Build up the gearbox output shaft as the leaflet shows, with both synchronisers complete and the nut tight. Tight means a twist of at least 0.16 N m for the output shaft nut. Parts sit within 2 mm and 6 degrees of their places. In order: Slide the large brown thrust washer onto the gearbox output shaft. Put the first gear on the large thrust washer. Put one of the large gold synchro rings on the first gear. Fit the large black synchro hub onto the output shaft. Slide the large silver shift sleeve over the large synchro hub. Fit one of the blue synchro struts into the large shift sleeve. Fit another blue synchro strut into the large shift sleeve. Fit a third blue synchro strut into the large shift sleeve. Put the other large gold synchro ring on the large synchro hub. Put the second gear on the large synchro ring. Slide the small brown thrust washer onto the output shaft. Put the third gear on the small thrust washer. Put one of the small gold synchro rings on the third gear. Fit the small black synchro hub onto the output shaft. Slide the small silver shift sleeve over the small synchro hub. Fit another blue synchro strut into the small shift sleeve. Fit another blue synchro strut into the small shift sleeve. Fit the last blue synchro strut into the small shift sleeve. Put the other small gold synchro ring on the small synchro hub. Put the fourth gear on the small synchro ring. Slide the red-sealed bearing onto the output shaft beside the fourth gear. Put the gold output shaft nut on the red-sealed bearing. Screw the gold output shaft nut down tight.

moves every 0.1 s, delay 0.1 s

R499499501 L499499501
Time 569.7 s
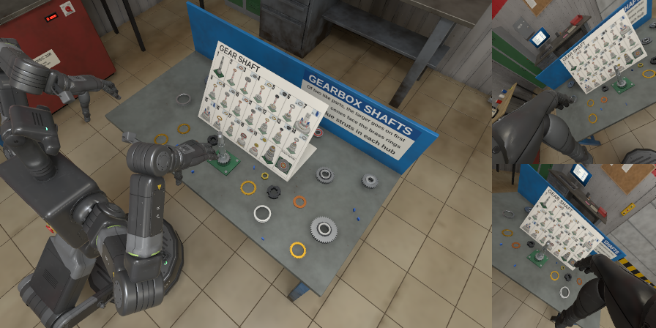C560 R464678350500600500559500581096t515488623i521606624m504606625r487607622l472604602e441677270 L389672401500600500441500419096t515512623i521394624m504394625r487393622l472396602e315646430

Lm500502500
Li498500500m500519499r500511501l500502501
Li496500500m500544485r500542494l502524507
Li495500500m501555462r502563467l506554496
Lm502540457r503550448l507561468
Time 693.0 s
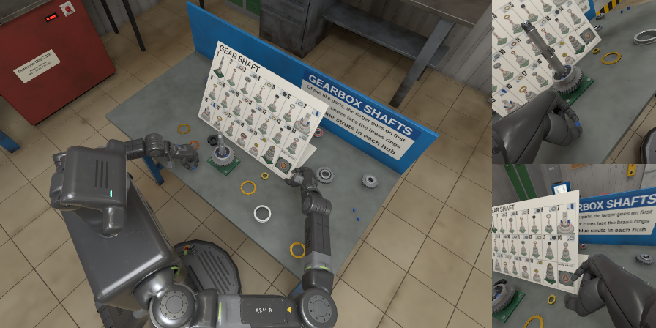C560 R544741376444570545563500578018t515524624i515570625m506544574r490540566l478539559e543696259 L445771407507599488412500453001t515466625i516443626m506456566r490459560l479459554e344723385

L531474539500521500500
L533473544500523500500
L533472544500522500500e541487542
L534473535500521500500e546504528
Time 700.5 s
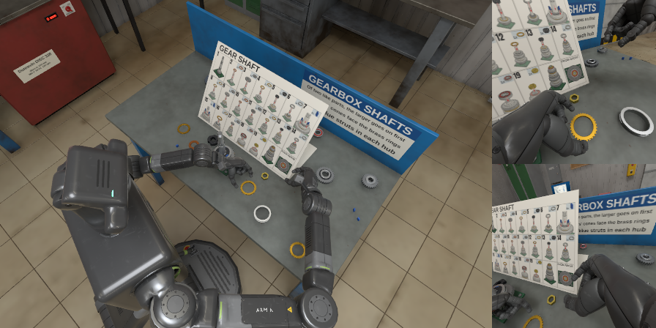C560 R544741376444569545563500578018t515524624i515570625m506544574r490540566l478539559e543696259 L498770387532586460423499436042t515492625i515414626m506456574r490460566l479461559e386746387

hold
L500500500
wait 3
Li500499500
Lt500504500i500494500
Lt500511500i500488500
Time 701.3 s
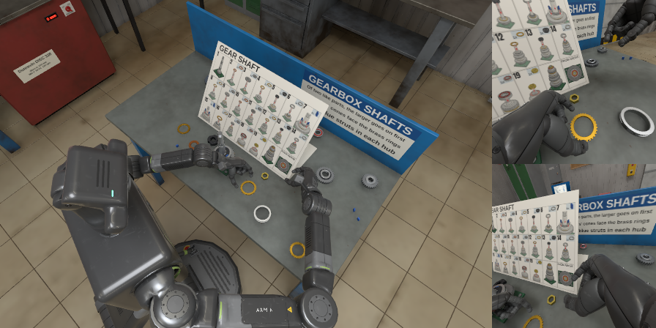C560 R544741376444570545563500578018t515524624i515570625m506544574r490540566l478539559e543696259 L499771387532586460423499436044t515493625i515413626m506456574r490460566l479461559e387746387

Lt500517499i500484499
Lt500515498i500487498
Lt500509498
hold
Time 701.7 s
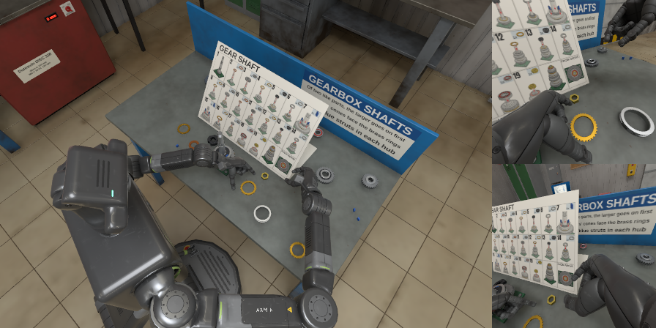C560 R544741376444570545563500578018t515524624i515570625m506544574r490540566l478539559e543696259 L499771387532586460423499436070t515511623i515395624m506456574r490460566l479461559e387746387

hold
hold
L502503498t500491501i500505501
L506506496t500485501i500510501
L509510493t500485499i500512501
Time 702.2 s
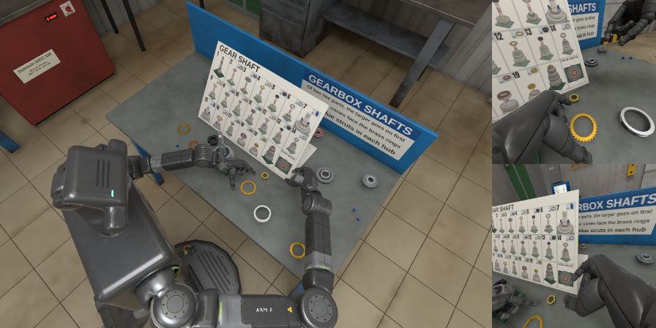C560 R544741376444570545563500578018t515524624i515570625m506544574r490540566l478539559e543696259 L500772387532586460423499436060t515503624i515401625m506456574r490460566l479461559e388747386

L510511492t500489493i500513494
L508510493500499500500t500495495i500506499
L506506495t500498497i500504497
L503503498t500496500i500506498m500500498r500500499l500500499
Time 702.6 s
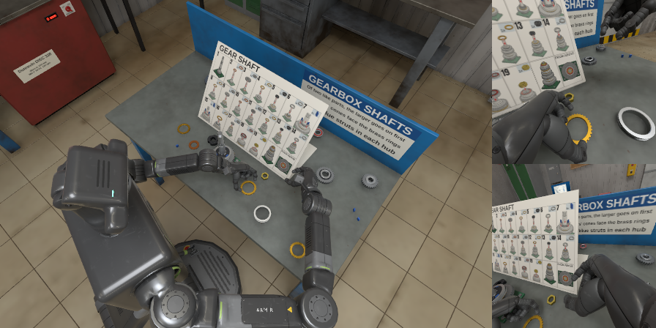C560 R544741376444569545563500578018t515524624i515570625m506544574r490540566l478539559e543696259 L503776384533586460424499435043t515493619i515412623m506456574r490460566l479461559e391749383

Lt500499499i500502497m500501500r500500499l500500501
Lt500497499i500500501l500500501
L499499499t499502498i500498498m500500501r500500501
Lt500502499
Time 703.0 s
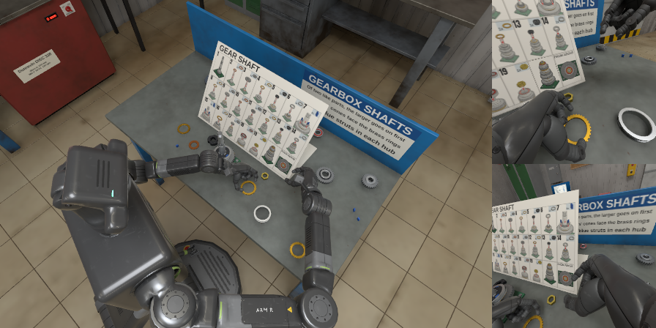C560 R544741376444570545563500578018t515524624i515570625m506544574r490540566l478539559e543696259 L504776384533586460424499435039t515490618i515415621m506457574r490460566l479461560e391749383

hold
hold
L499504500
L499509500
L499511499
